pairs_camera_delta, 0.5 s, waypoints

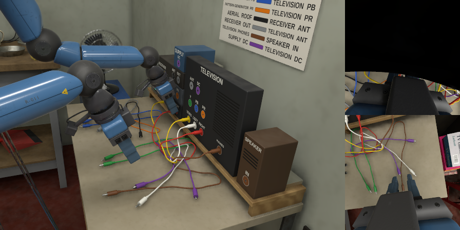R -102 95 714, 35 76 54, 38 42 -83, 27. L 0 -25 1085, 37 76 54, 36 42 -83, 22. Base. Camera 1308, 5 -90 -43

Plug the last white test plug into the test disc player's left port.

R: position x=-104 y=+14 z=-39 rotation rx=-0.1 ry=-0.1 rz=+0.1 | L: position x=-22 y=-16 z=-19 rotation rx=-0.1 ry=+0.0 rz=-0.1 grip=+6 | base forward=+0 left=+0 turn_left=+0.0
